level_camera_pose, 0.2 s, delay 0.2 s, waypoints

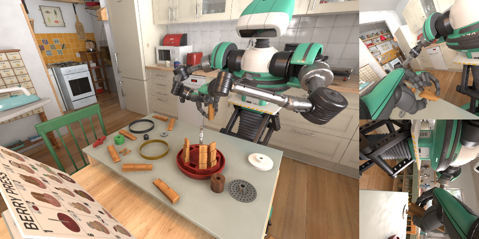R 143 362 761, 33 61 -72, 94 -23 24, 22, tips 15 29 124, 24 66 125, 6 66 125, -10 43 56, -22 42 51. L 137 275 706, 11 89 44, 30 39 -87, 32, tips 15 -23 124, 24 -70 126, 7 -70 126, -10 -40 66, -22 -39 59. Base. Camera 595, -1 45 89, 100 3 0
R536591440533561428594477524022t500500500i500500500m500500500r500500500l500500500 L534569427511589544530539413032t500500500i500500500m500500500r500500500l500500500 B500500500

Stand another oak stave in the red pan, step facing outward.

R536591440532562428595477523007t502523492i498489497m499490496 L535573429511589544530539413018t500494500i500509500m500509500r500500499
